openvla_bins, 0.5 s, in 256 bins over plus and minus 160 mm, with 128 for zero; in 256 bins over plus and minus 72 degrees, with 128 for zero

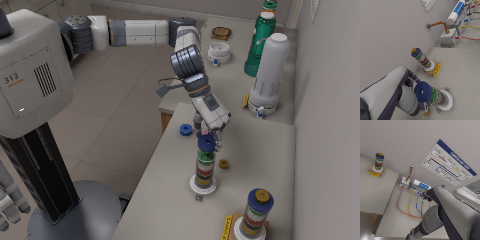R -277 105 447, -1 73 68, 81 40 -42, 96, tips 15 -12 123, 21 106 124, 4 106 125, -13 107 122, -28 104 102. L 76 57 807, -1 73 68, -67 -51 53, 34, tips 15 -14 124, 15 -81 125, 6 -44 63, -10 -43 56, -22 -41 51. Base. Camera 800, 1 -73 -68

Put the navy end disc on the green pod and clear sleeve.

128 128 128 128 128 128 255 128 128 128 128 128 128 128 128 128 128 128 128 128 128 128 127 145 144 128 128 128 49 128 128 128 128 128 128 128 128 128 128 128 128 128 128 128 128 128 128
